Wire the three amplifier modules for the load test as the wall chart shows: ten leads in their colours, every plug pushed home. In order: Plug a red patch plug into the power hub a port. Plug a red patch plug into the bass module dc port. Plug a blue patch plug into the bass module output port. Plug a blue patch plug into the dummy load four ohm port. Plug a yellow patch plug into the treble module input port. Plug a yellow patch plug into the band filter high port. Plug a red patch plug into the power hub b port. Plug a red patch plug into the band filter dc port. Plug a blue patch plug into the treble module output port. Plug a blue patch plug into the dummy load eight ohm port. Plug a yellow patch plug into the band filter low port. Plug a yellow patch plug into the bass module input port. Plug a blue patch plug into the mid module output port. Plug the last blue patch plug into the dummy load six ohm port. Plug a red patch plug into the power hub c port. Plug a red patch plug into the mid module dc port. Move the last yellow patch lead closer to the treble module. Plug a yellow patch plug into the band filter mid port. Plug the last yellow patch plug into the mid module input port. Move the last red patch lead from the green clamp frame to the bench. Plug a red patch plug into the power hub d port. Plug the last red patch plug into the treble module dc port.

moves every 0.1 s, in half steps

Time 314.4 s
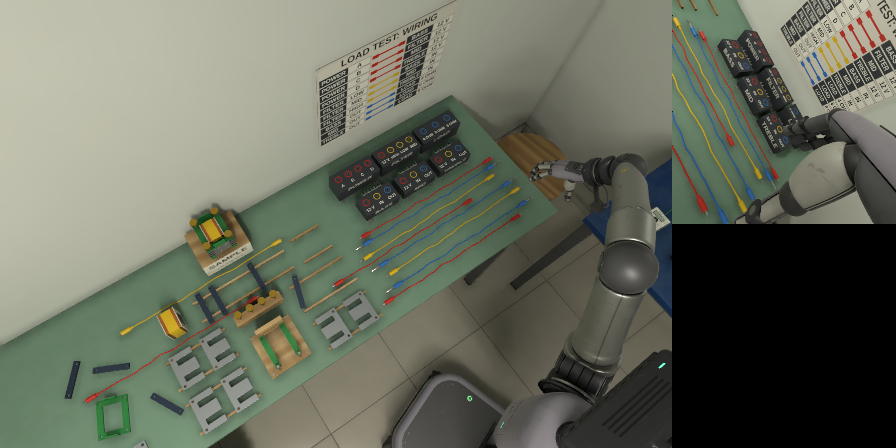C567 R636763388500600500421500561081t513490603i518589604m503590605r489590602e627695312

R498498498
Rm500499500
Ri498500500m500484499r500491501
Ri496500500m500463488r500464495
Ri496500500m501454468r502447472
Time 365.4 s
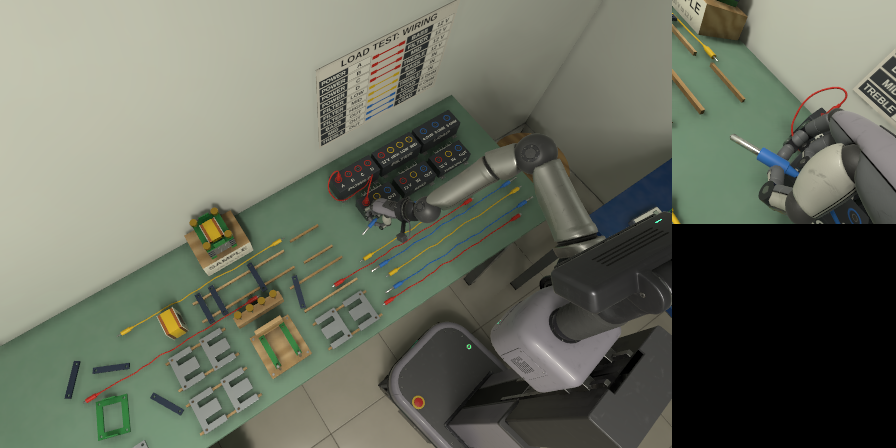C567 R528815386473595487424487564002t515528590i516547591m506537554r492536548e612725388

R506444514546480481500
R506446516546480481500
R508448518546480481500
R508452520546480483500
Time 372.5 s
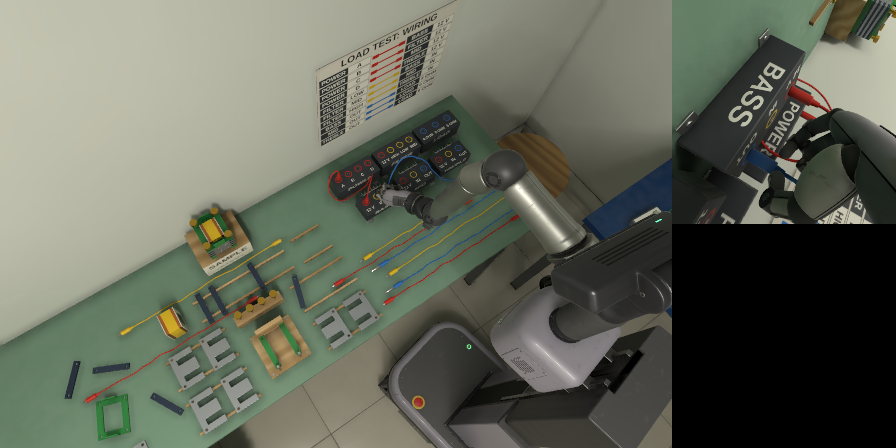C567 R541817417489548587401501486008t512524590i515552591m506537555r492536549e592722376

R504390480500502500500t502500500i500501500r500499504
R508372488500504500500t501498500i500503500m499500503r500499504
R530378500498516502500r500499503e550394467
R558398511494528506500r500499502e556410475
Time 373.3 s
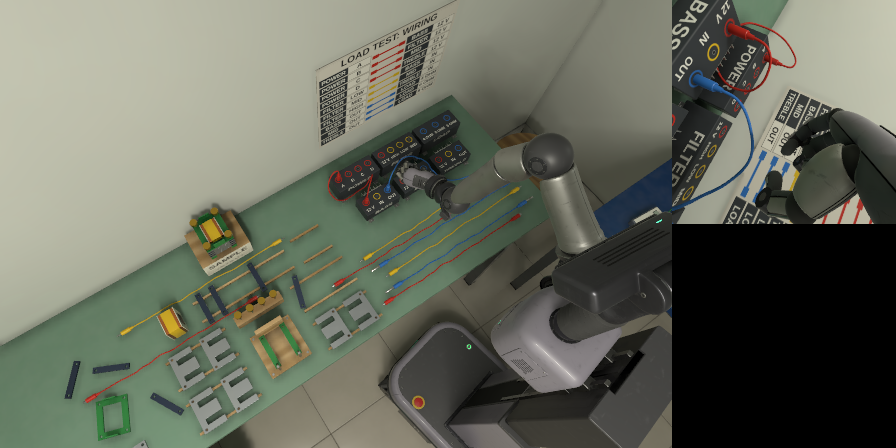C567 R555791418505552585400497508011t514523590i515556591m505536562r492534555e605699371

R606506535490552508500
R608510535488554510500
R606516535490554510500
R604522535488552510500e532508524
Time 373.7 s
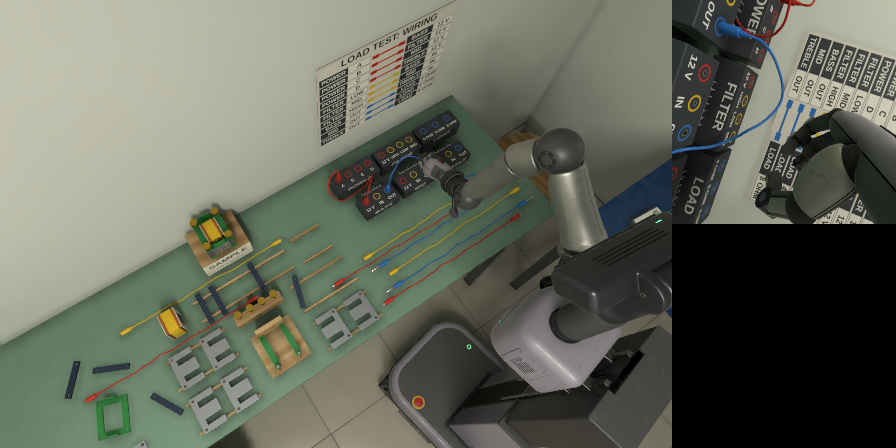C567 R574793424528559576408493539011t514523590i515556591m505536562r492534555e610698373

R602528535490552508500e532516528
R600534535488552508500
R600540533490552508500
R598546533488552508500
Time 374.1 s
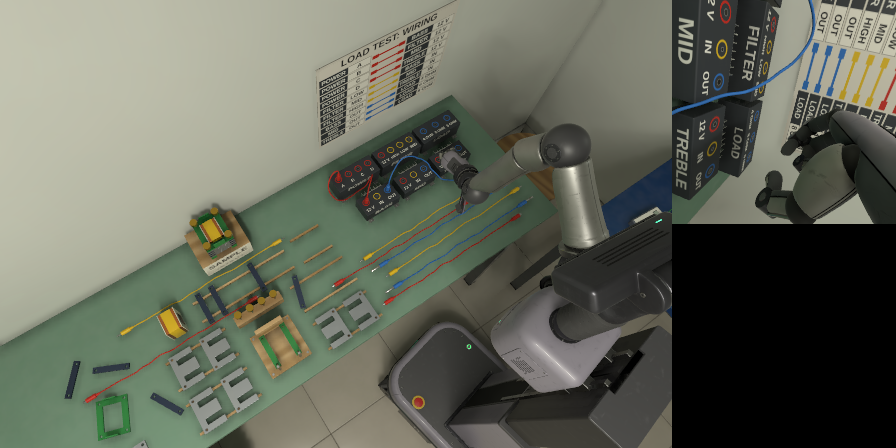C567 R588797429542564564421492560011t514523590i515556591m505536562r492534555e615701377

R594552531490552508500
R590558531488552508500
R586564529490552510500
R582568529490552510500e522556538
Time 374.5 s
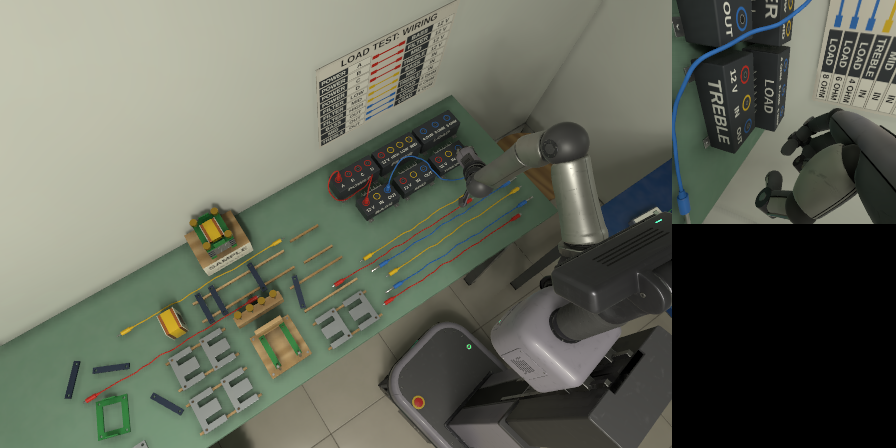C567 R604806434555570546441493580011t514523590i515556591m505536562r492534555e618707383

R574570525490550508500
R566570523490546508500
R552562517492538506500
R540552513494530506500
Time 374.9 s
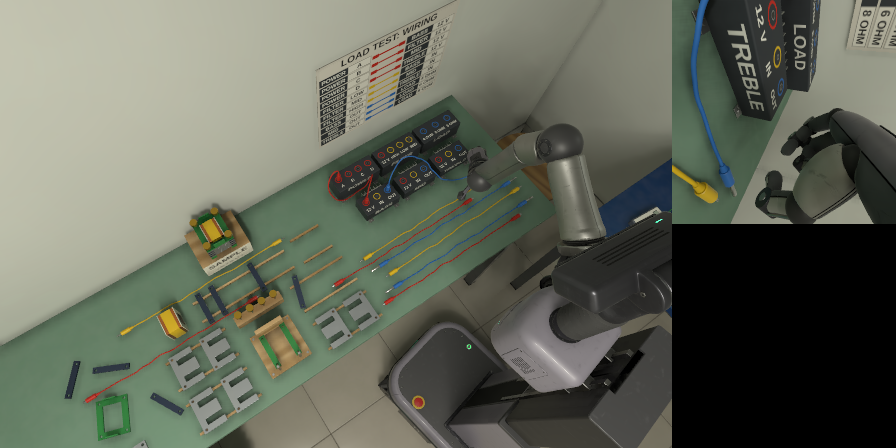C567 R616818438561575525467496594011t514523590i515556591m505536562r492534555e620716388

R524534508496520504500
hold
hold
hold
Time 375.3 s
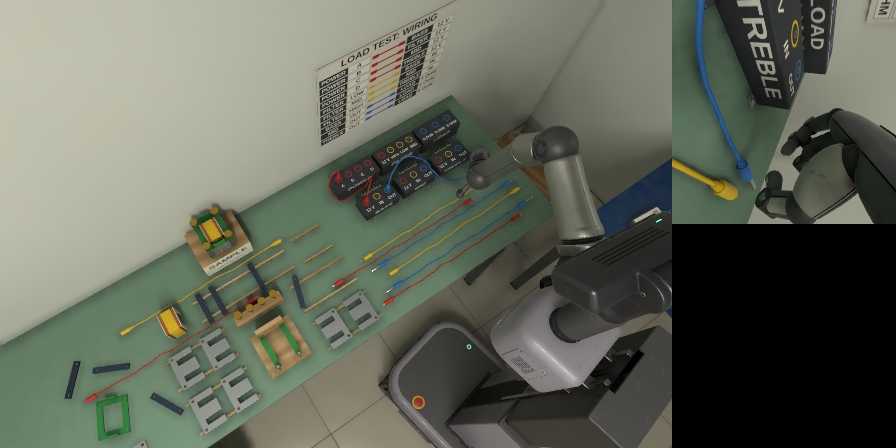C567 R619823439562577518475497597011t514523590i515556591m505536562r492534555e621720389

hold
R510508504490500498500
R520520508480500496500
R528528512474500494500
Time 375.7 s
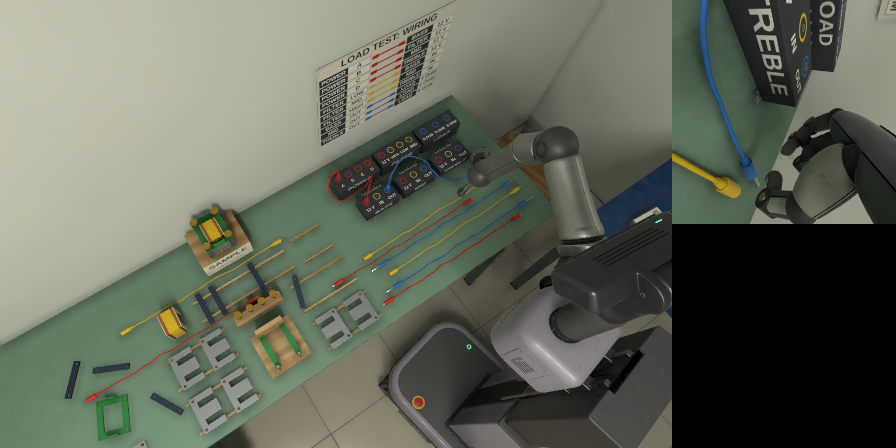C567 R621824440562577515475501597011t514523590i515556591m505536562r492534555e621720390

R530534514472500492500
R524534510476500494500
R516532506484500496500
R510528502490500498500
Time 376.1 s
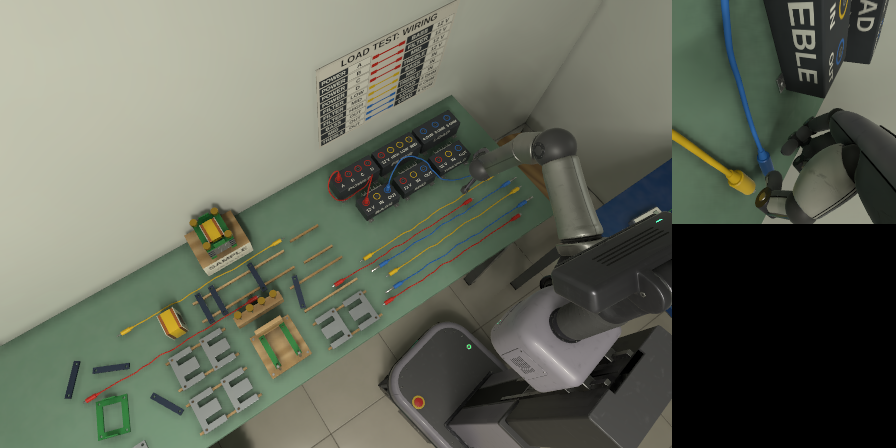C567 R625830441565576504476516596011t514523590i515556591m505536562r492534555e622724391

R504522502
R500514506
R494506512
R492502514
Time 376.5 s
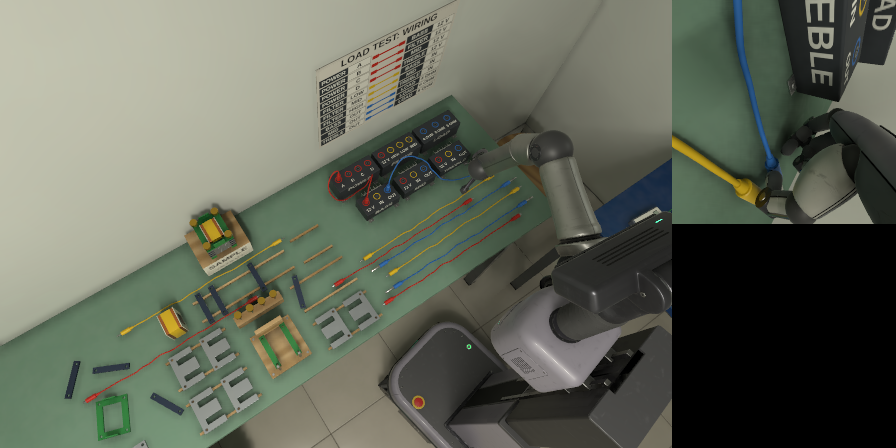C567 R625833442566575503476518595011t514523590i515556591m505536562r492534555e622727392

R490498518502500500500
R490498518510500502500
R490498518518500504500
R492502514526500506500
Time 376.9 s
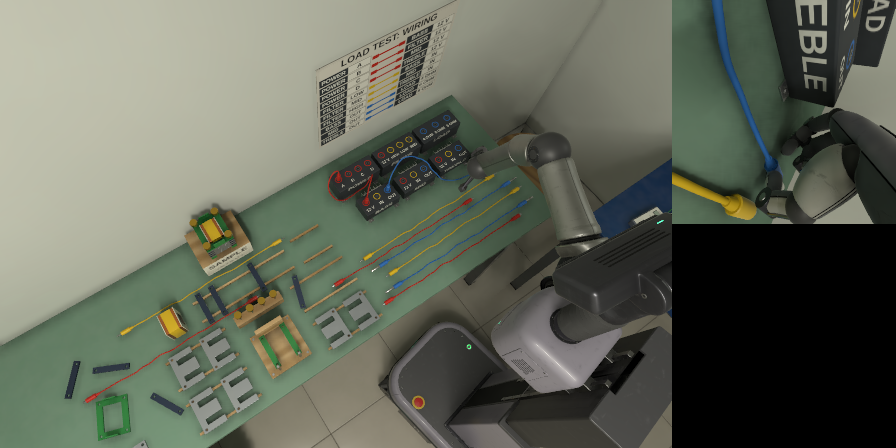C567 R624833446565576507476512596011t514523590i515556591m505536562r492534555e621729392

R492506508530500508500
R494508502526500506500
R496508498518500504500i499499500
R496506498510500502500
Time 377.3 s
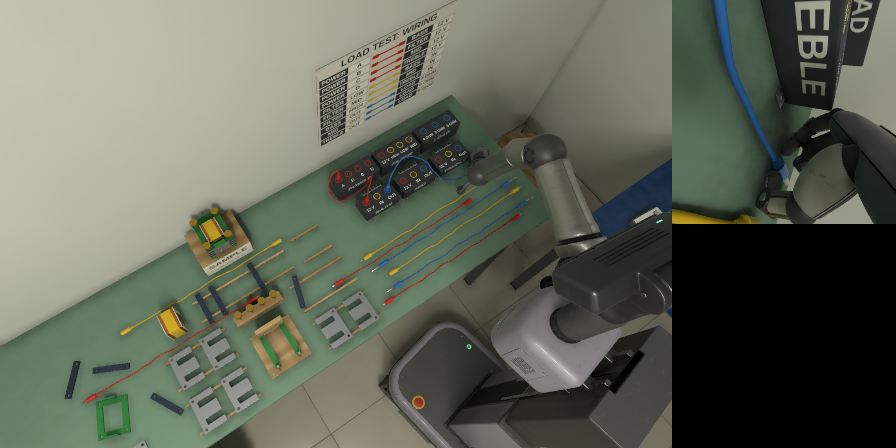C567 R624834447562577516476499597011t514523590i514556591m505536562r492534555e620731392

hold
Rt501500501
Rt501504501i500496501
Ri501495500
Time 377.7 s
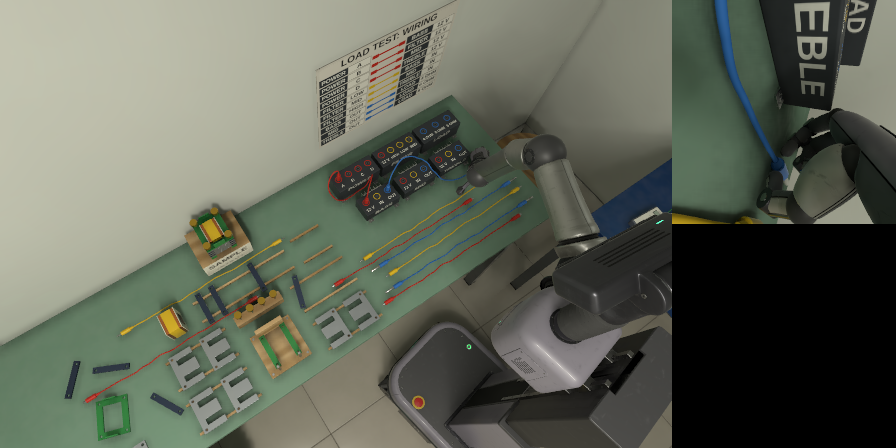C567 R623834447561577518476497597009t514524590i514555592m505536562r492534555e620731392

Rt501504500i501495500
R498504496t501503500i501494500
hold
Ri501495500
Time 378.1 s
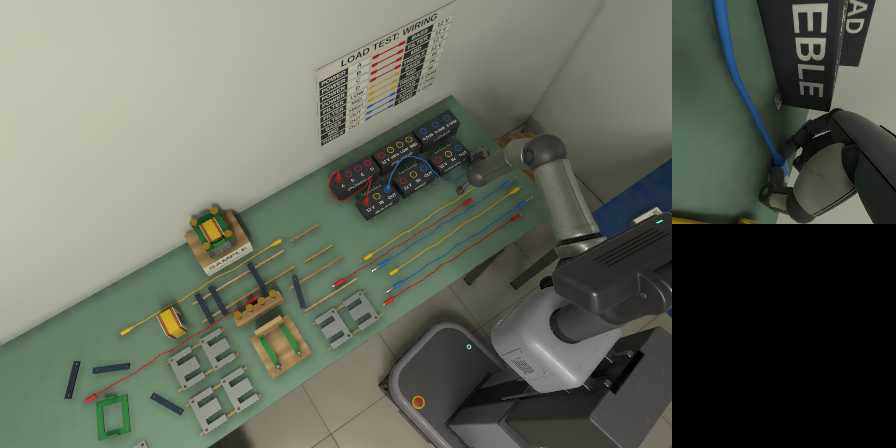C567 R623833447561577518476497597004t514527591i515551592m505536562r492534555e619731392

Rt501497500i501494500
Rt500499499i500497498
Rt501504498i501495497m500500498r500500498
Rt501508496i502492495m500500497
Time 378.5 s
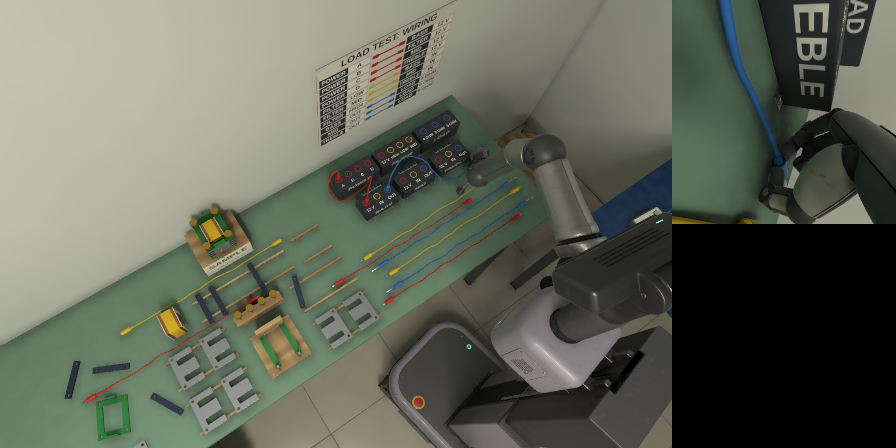C567 R623834447561577518476497597003t514528589i515549591m505536561r492534554e619731392

R500502496t501508497r500500497
R500496496t501508497i502491496m500500497
R498486496i501491496r500500498
R492472498m500500497r500500498
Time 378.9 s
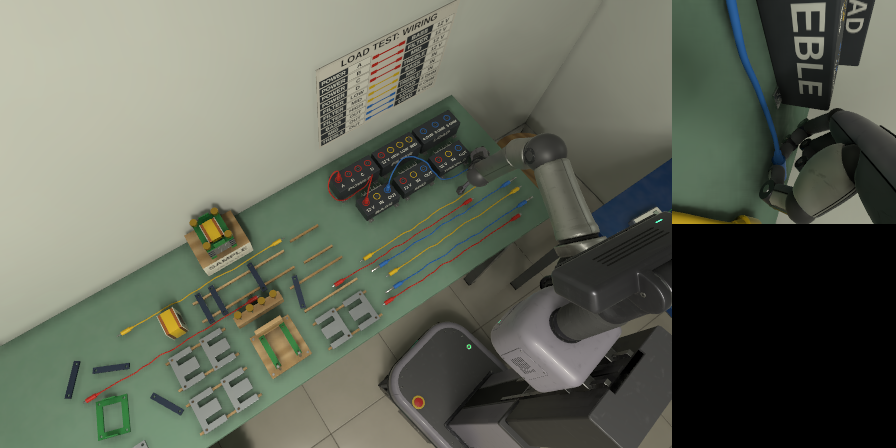C567 R623833447561577517476497597001t515529590i516548592m505536558r492534552e620730392

R486456502t501508497i501490495r500500498
R478444506t500506498i501493497m500500497r500500498
R472442508t500503499i499495498r500500498e502462492
R476454508m500500498r500501498
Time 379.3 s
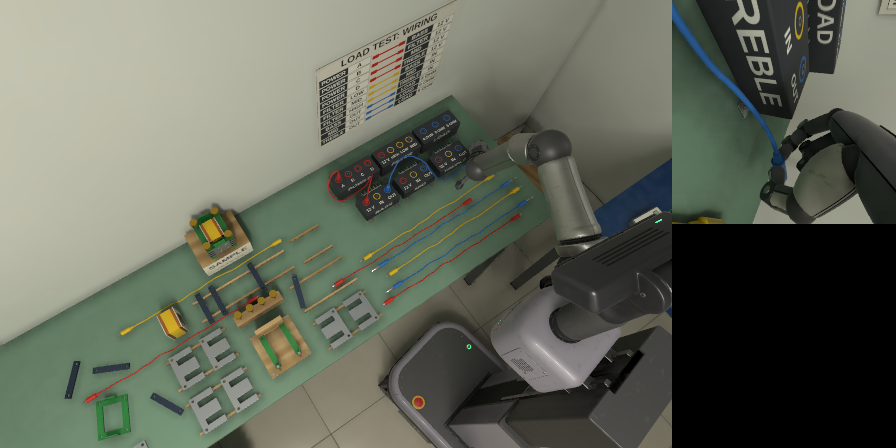C567 R620826448562577517476497597001t514528590i517548592m505536555r492534549e620725391

Rm500501499
Rr500501499
hold
hold
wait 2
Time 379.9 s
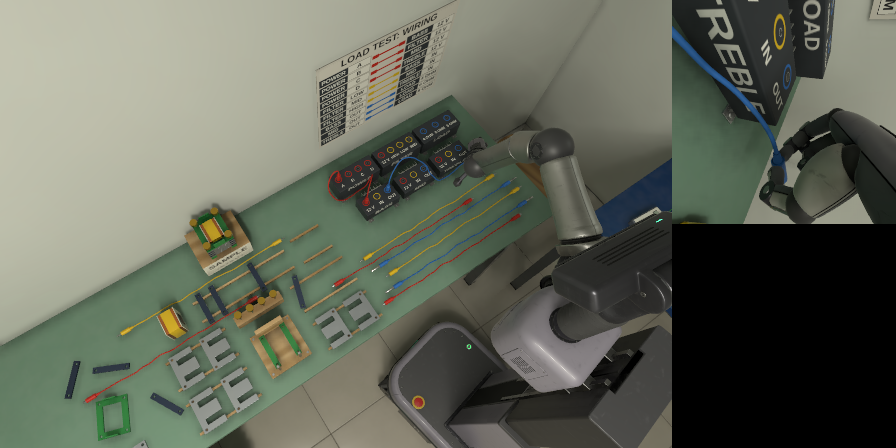C567 R619823449562577517476498597002t515528590i515548592m505537554r492535548e620723390

R492480502500502512500t501505498i501495497r500501500
R486462504500506526500t501507497i501493496
R480444508501510538500i501492495m500500499r500501499
R478434508501512544500t501509496i502491495
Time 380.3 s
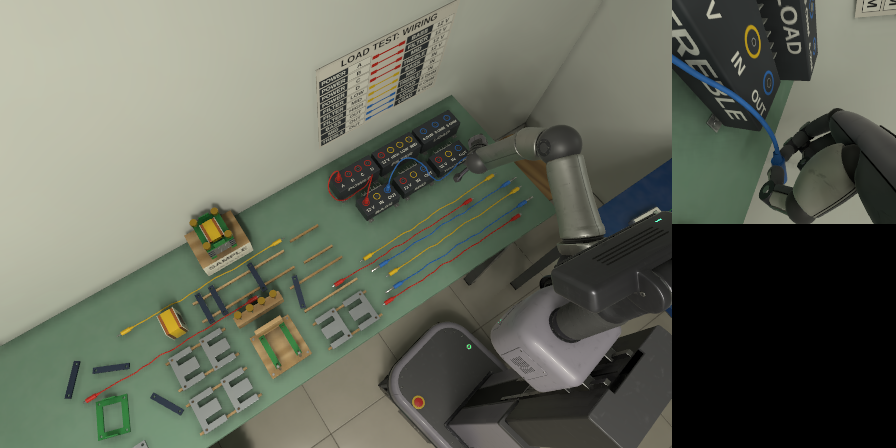C567 R617819449554583516478495598002t515528590i515548592m505537554r492536548e624719390

R476430510501514548500
R474428510501514548500
R474430512501514548500
R474432512501514550500
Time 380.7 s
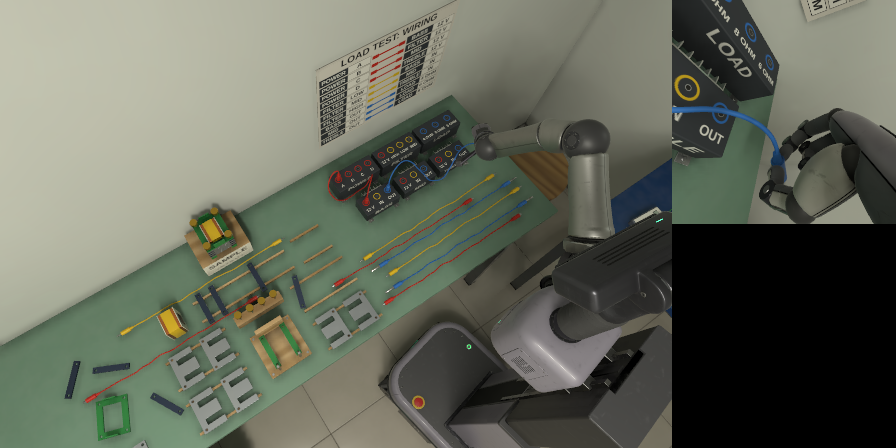C567 R612809451533594513487491599002t515528590i516548592m505537553r492536547e634711388

R472436512501514550500
R470438512501514550500
R466444514501514548500
R462450514501514548500e554504493
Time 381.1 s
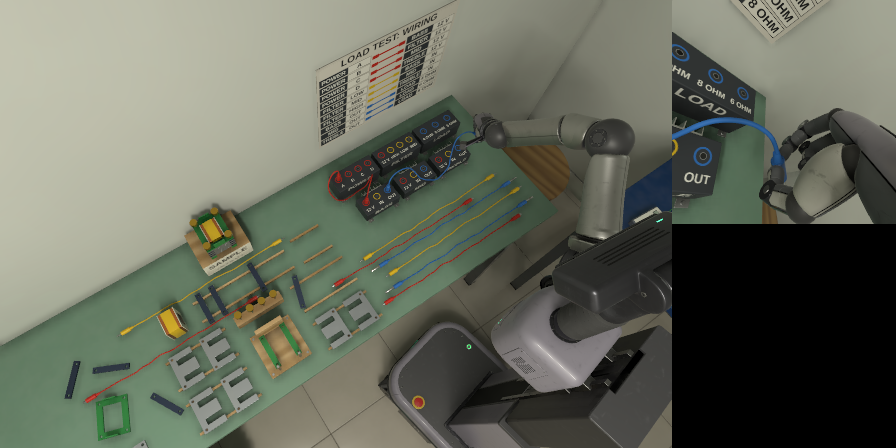C567 R607800453508599511498489599002t515528590i516547592m505537553r492536547e644708385

R460456517503514548500e548512497
R458460519503514550500
R454464521503514550500
R450472521501514550500
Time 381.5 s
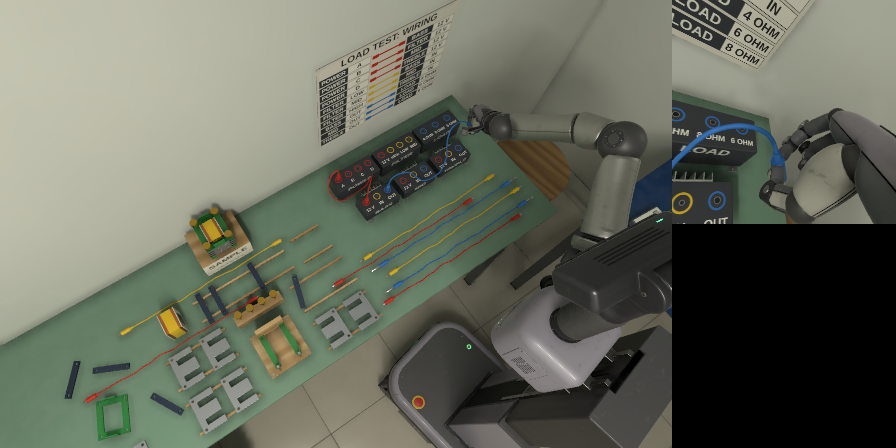C567 R600793456482598512508489599002t515528590i516547592m505537553r492536547e650710385

R446478521501514550500
R444484523501514550500i501490494
R442486525501514550500t502511495i502489493
R440490525501514550500t502513494i502487492
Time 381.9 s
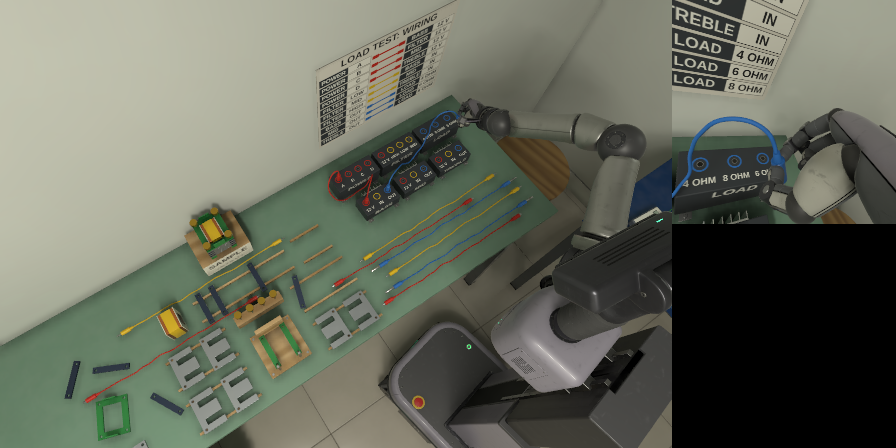C567 R590790460458590514518493598002t515528590i515547592m505537553r492536547e653715387

R438494525501514550500t502515493i503486491
R436498525503514550500t502516491i504485489
R436506525503514548500t502518490i504483488
R438516525503514548500
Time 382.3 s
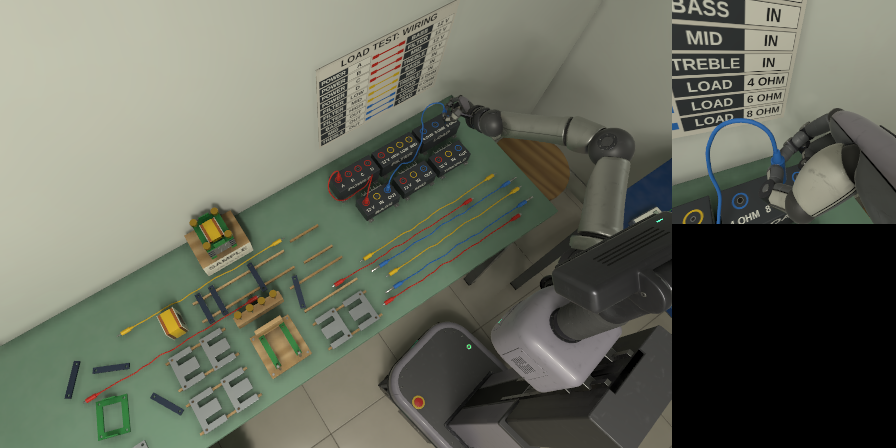C567 R580790464437576518526499596002t516528591i515548592m505537553r492536547e652723390

R444538523501512544500
R454556517500510536500
R470566510500506526500
R484564504
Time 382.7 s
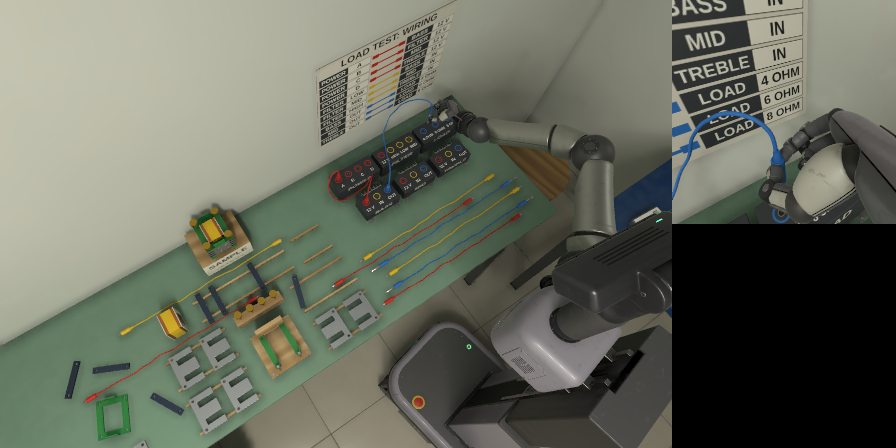C567 R572795467425563522531505595002t516529591i515548592m505537553r492536547e648734393

R494554500
R498544498t501513492i503486491
R500528496t500509495i502490494m500501499
Rt500508496i502491495
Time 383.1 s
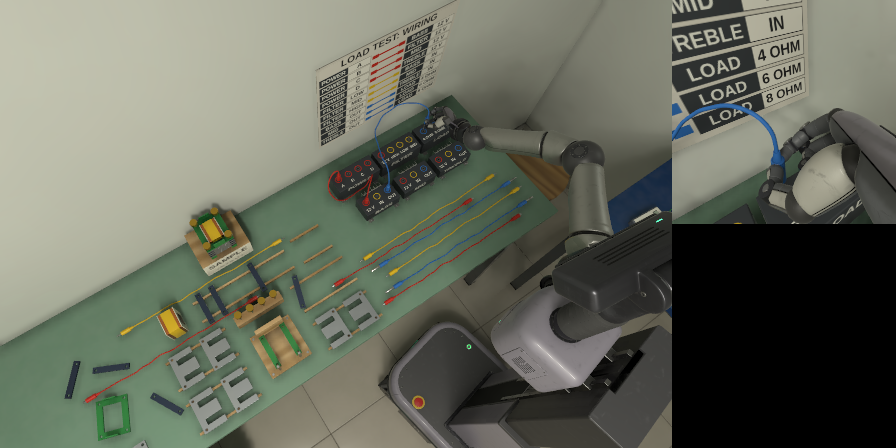C567 R571804468423559522532506595002t516528591i515548592m505538553r492536547e646741394

hold
hold
hold
hold
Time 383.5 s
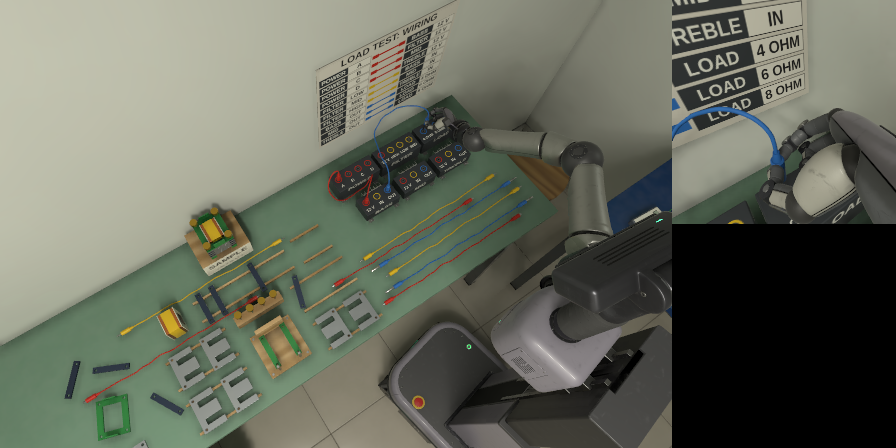C567 R571805468422559522532506595002t515528591i516548593m505538552r492536547e646741394

hold
hold
hold
hold
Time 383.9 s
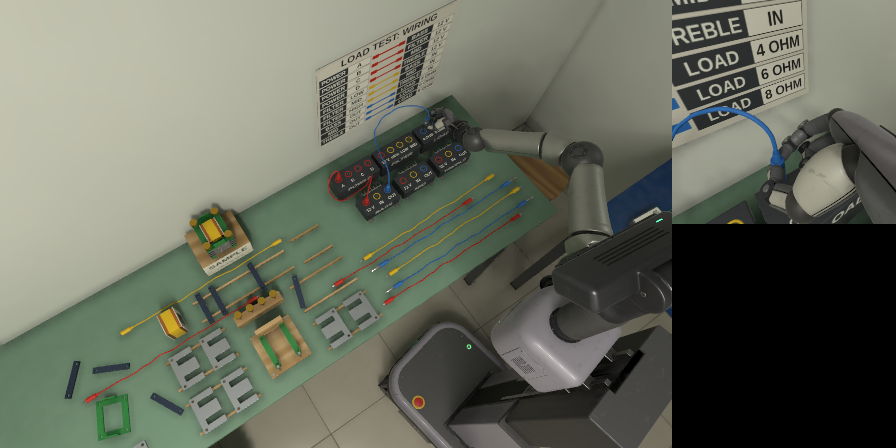C567 R571805468423559522532506595002t515528591i516548593m505538552r492536547e646741394

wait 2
R498498498504500498500
R498500498508500496500
R498504498
R500508498
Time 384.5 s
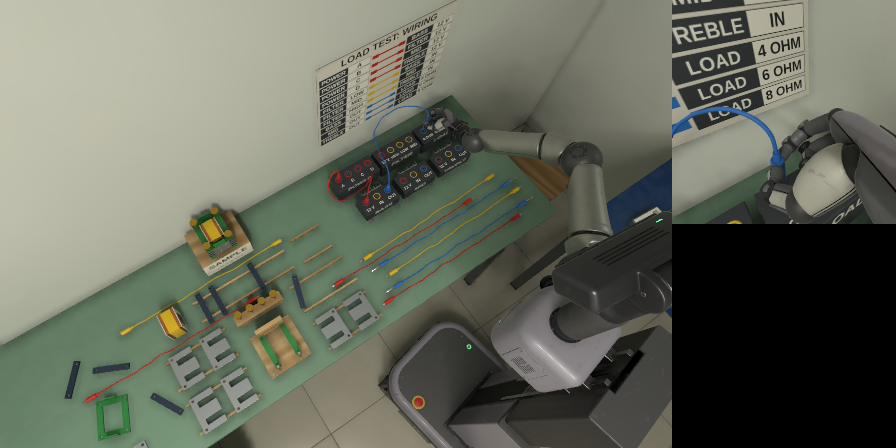C567 R571805468423560524532504595002t515528591i516548593m505538552r492536547e646742394

R500512498502500498500
R500514498
R500514496
R498514496
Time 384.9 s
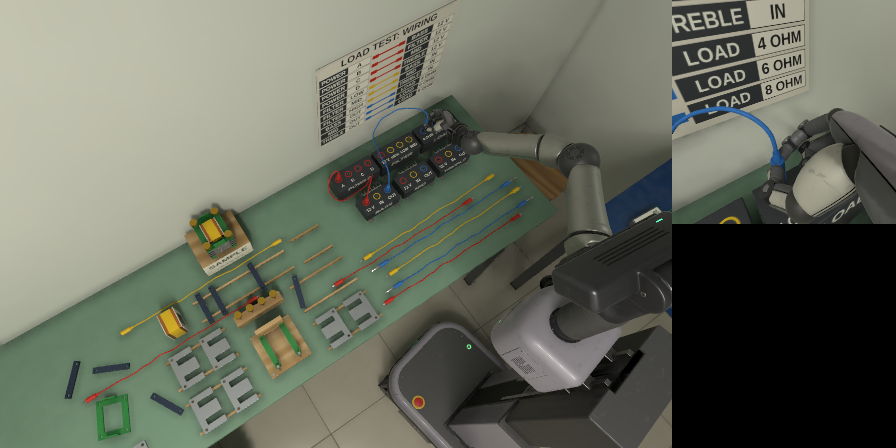C567 R571808468424560524532502595002t515528591i516548593m505538552r492536547e646743394

hold
hold
hold
hold
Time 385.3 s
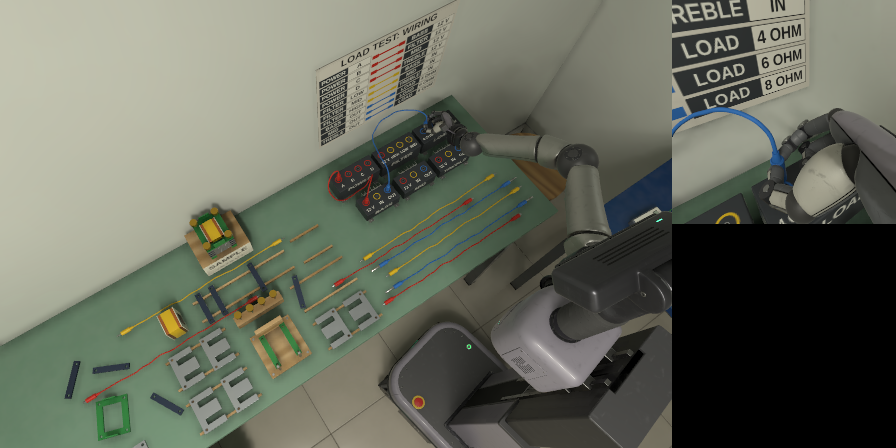C567 R571809468424560524532502595002t515529591i516548593m505538552r492536547e645744394

hold
R498506496
R496512494
R498518494
R502520494t502510495i501490493m500500501
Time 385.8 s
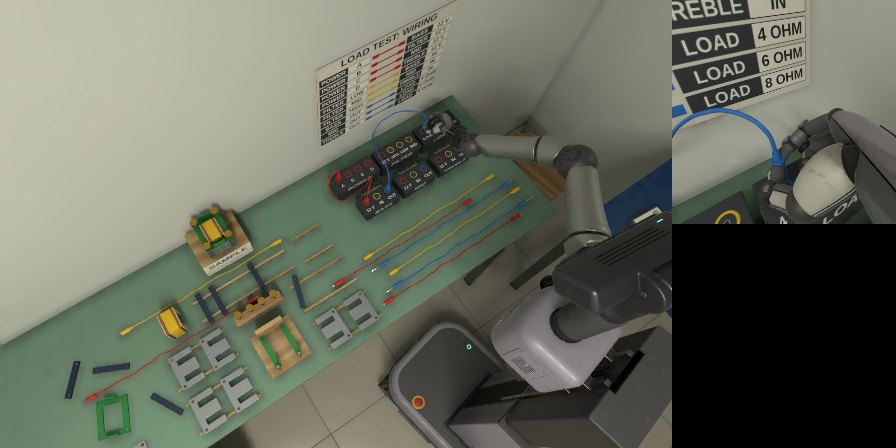C567 R570810468424560525532502595002t515529590i516548593m505538552r492536547e645745394

R504524498t502511494i502488492
R504526502t502513493i502486491
R498526502t501514493i503484490
R492522500t501516492i504483489
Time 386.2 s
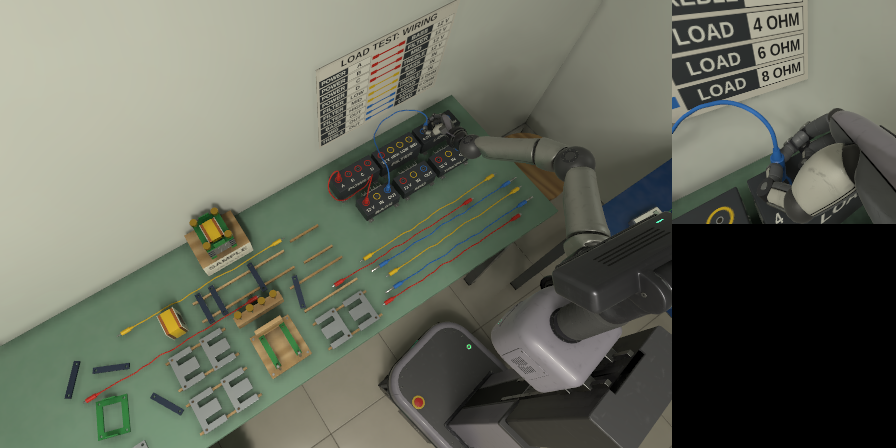C567 R571812468424560525532501595002t517529590i515548592m505538553r492536547e644747394

R492522494t500518490i504482488
R492526492
R496528490
R500530490
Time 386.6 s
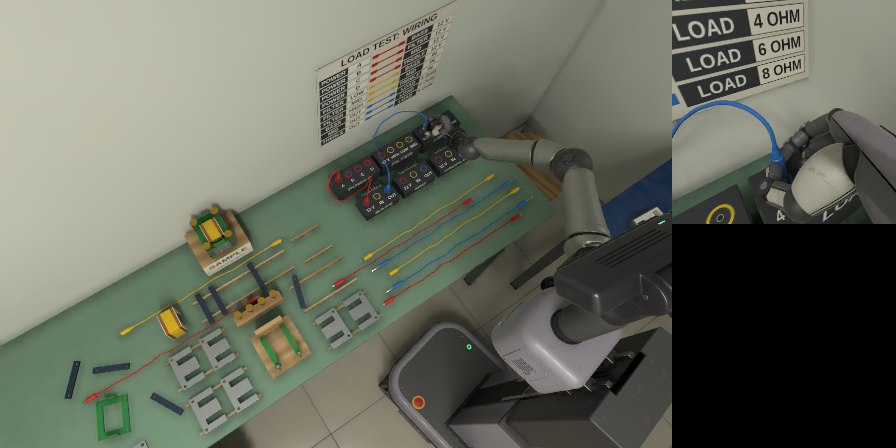C567 R571814468424559525532501595002t518529590i516548592m505538553r492536547e643748394

R498526494
R496518496
hold
R496510496
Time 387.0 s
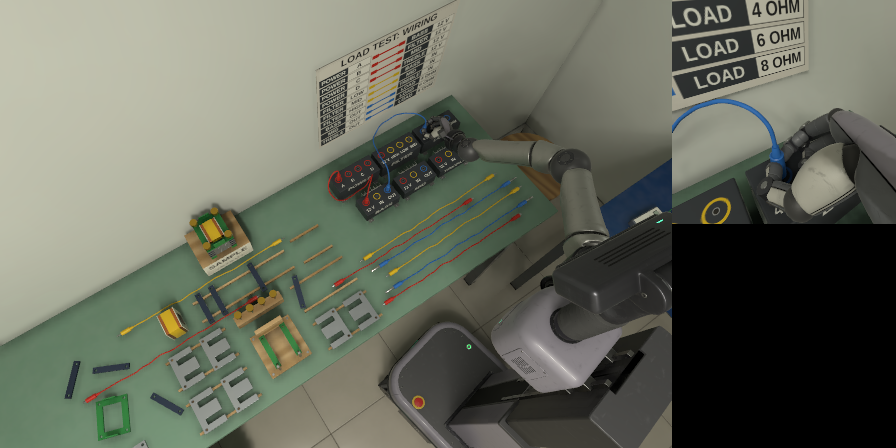C567 R571816468424560525532501595002t518529590i515548592m505538553r492536547e643749394

hold
hold
hold
R496502496t499509496i502490494
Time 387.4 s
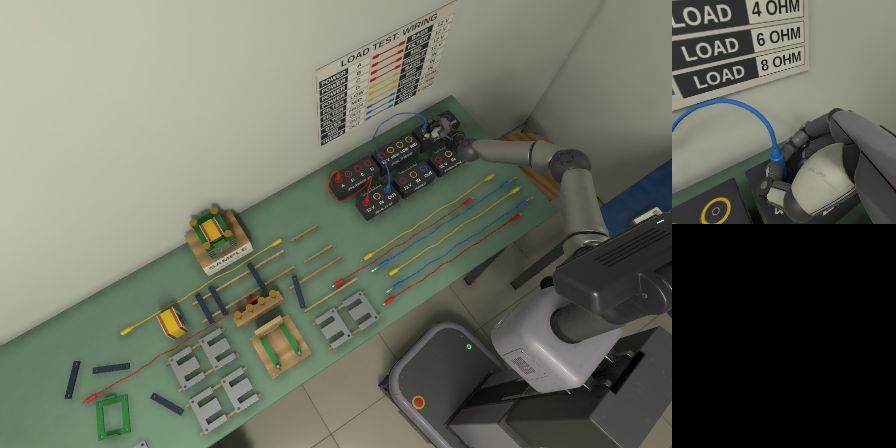C567 R571816468424560525532501595002t518529590i515548593m505538553r492536547e643749394

R496496496t500501500i500499500
R496494496t500498500i500501500
Rt500497500i499503500
R498494498t500495501i499504500
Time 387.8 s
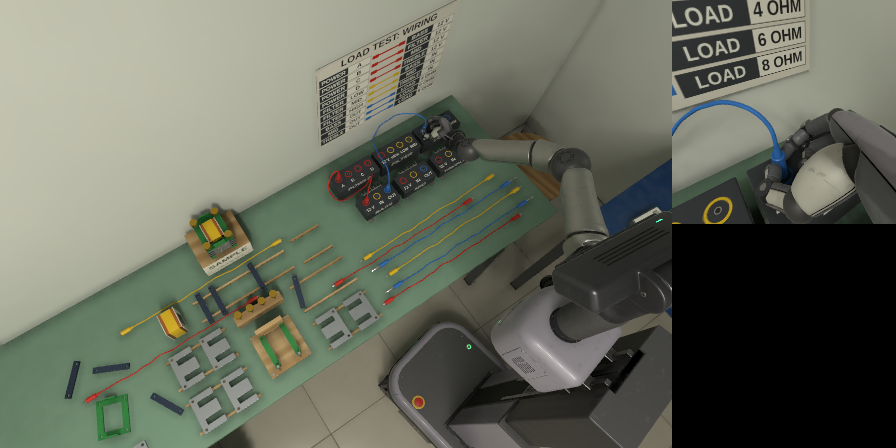C567 R570816468424560524532502595005t518527590i515551593m505538553r492536547e643748394

R498490498t500497500
R498486500t500499500i500503500
R498484502t499501500i500502499m500499504r500499504
Rt498500500i500501499m500500505r500498505
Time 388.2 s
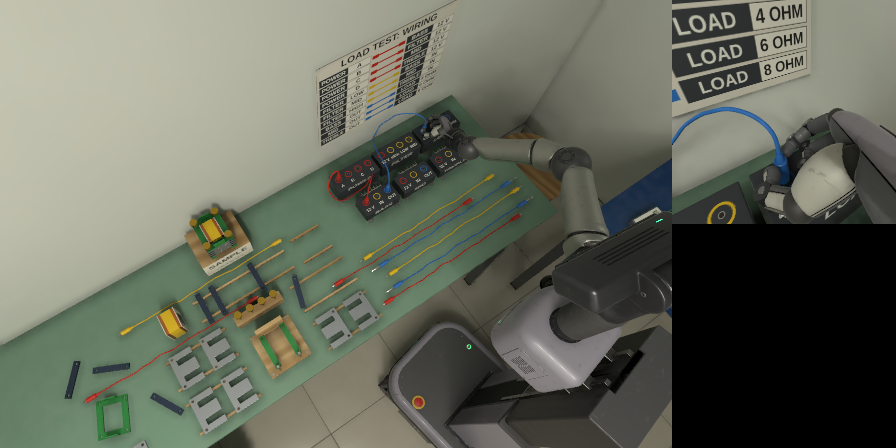C567 R570814468424560524532502595009t518525590i515554593m505538554r492536548e643747394

Rt498500500m500500505r500498506
Rt498500500m500500505r500499504
R500496498m500499504r500500503
Rt499504500i500495500m500499503r500500502
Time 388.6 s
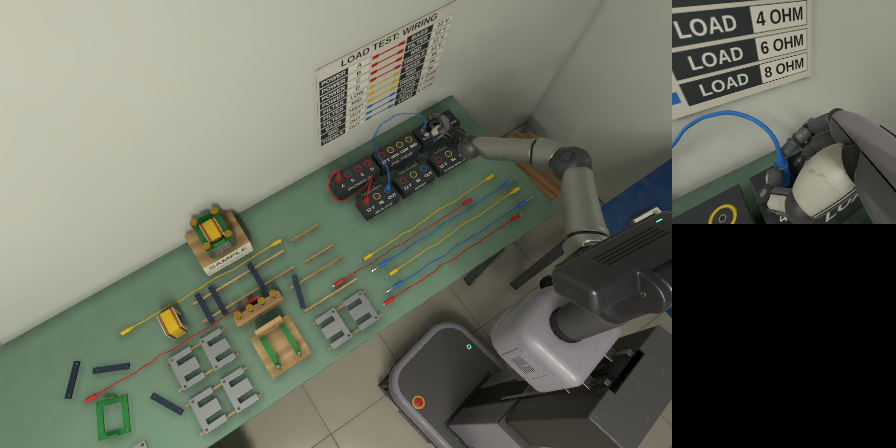C567 R570813468424560524532502595008t515525590i515554592m505537561r492534554e643747394

hold
Ri501495500m500500501
Rt500497500i501494500
Ri501496500
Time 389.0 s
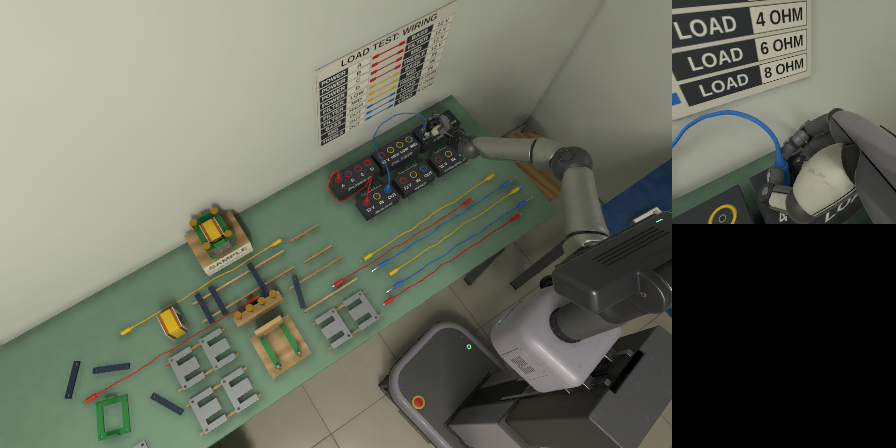C567 R570813468424560524532502595003t515527591i515549593m505537562r492534555e643747394

Rt501505497i501494496m500500499r500500499
Rt501513493i502489491m500500497r500500498
Rt502517490i503485488r500500497
Rt501514493i502487491m500500497
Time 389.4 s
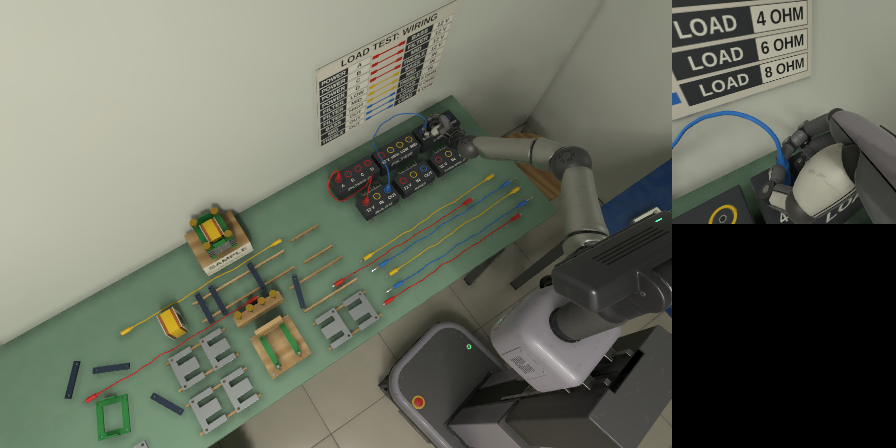C567 R570813468424560524532502595000t515528589i517546591m505537560r492534553e643747394

Rt501510496i501490495m500500497r500500498
Rt501506498i501493497r500500498
Rm500500497r500500498
Rr500500498
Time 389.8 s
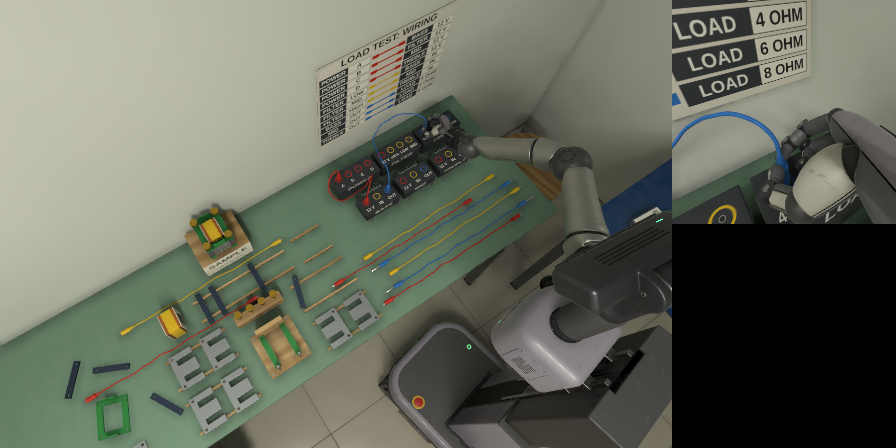C567 R570813468424560524532502595001t515528590i517546591m505537556r492534551e643747394

Rt500507497m500500498r500500498
Rm500500498r500501498
hold
R496502496
R494506494m500501499r500501499
R498508492
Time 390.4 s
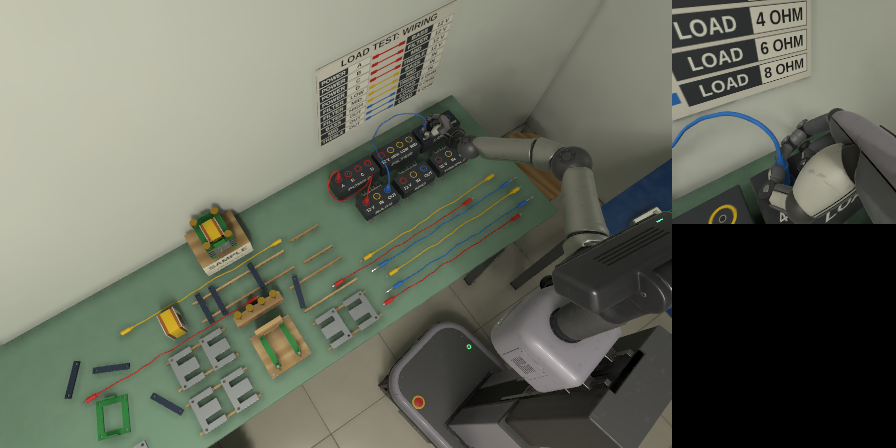C567 R570813468424560525532502595001t515529590i517546591m505537553r492535548e643747394

R502510492t501509496i501491495
R502512496500500500500t501510495i501489493r500501499
R502512500t501512494i499487492
R498514502t501512494i498487491
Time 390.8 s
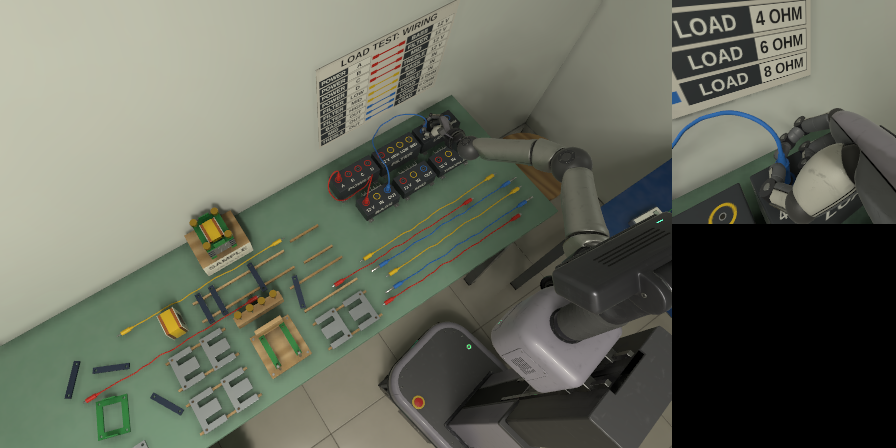C567 R570814468424560525532501595000t515529589i517547591m505538553r492536547e643748394

R494516500t502514493i502485490
R494518496t502515492i503484489
R494518492
R498520490
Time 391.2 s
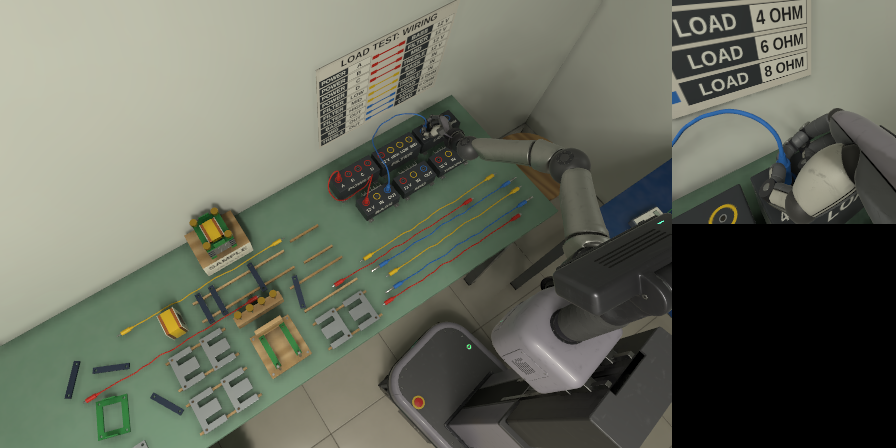C567 R570814468424559525532501595000t516530588i516547591m505538553r492537547e642748394

R500522490
R500522492
R500522494
hold
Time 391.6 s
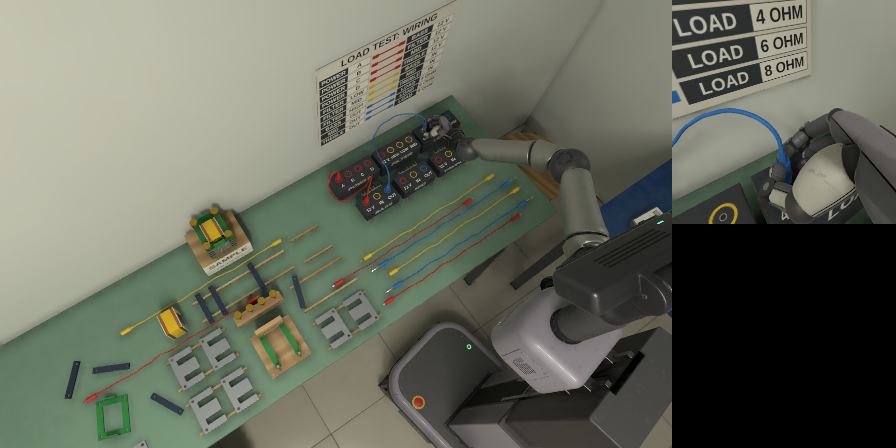C567 R570814468424559526532501595000t516530588i516547591m505538553r492536547e642748394

hold
hold
R498508494t501512495i503487493
R498498494t500504499i501495498
R498494494t500499500i500501500
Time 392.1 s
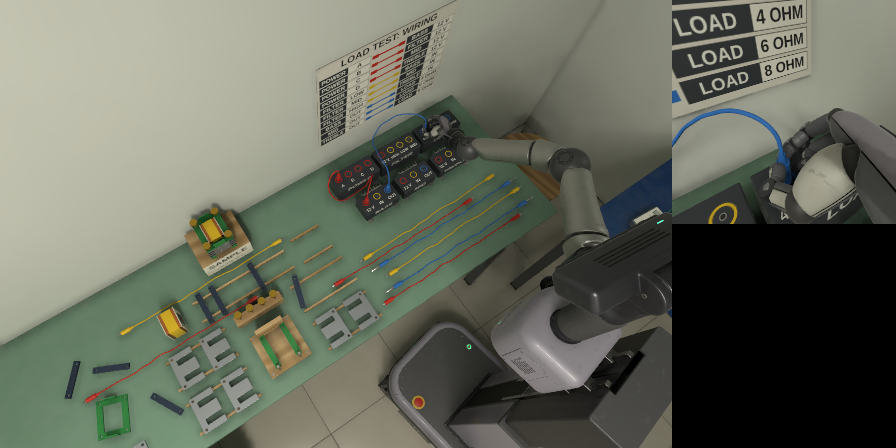C567 R570814468424560525532501595000t516530588i515547591m505538553r492536547e642748394

R498494496t500498500i500501500
R498494496t500496501i499502499
R500490496t500497500i500502499
R514482492
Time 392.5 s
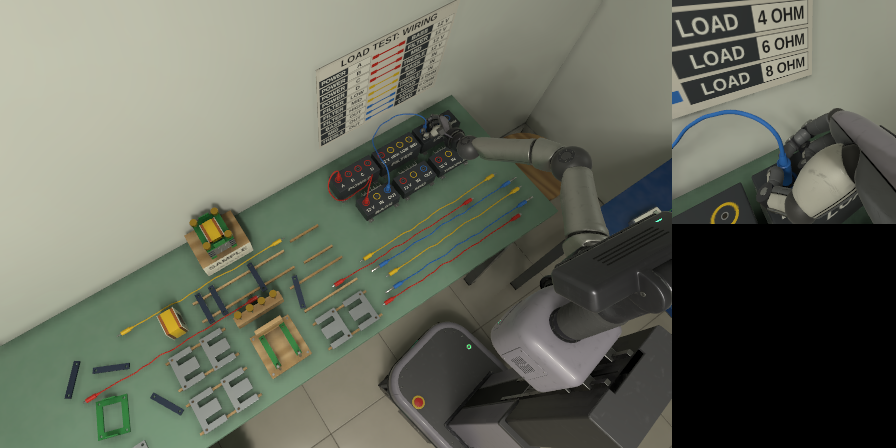C567 R570814468424560524532502595006t516526589i515551591m505538553r492536547e643747394

R526470488t500501499
R532448488
R526428488t500501501i500502501m500499503r500499503
R514402484500498498500t499499502i499502501m500500505r500498505e552448487
